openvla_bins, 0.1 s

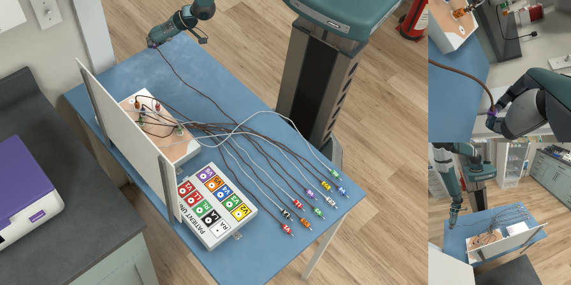R -208 -339 1534, -41 19 89, -84 29 -45, 2, tips 15 35 124, 16 58 125, 7 45 63. Base. Camera 1199, 1 -55 -83

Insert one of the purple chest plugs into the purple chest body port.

125 139 115 102 136 135 2 129 129 128 129 126 127 128 128 128 128 128 128
